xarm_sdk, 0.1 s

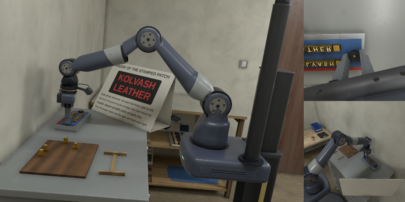R 669 -40 994, 0 0 -100, -18 98 0, 24. Base. Camera 377 1059 1379, -5 -97 -23, -99 2 11
arm.set_servo_cartesian([669.1, -40.3, 994.4, 180.0, 0.2, -169.5])
arm.set_gripper_position(188)
base.move(0.0, 0.0, 0.0)

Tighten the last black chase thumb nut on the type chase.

arm.set_servo_cartesian([668.8, -39.8, 993.9, 180.0, 0.1, -170.1])
arm.set_gripper_position(118)
base.move(0.0, -0.1, 0.0)
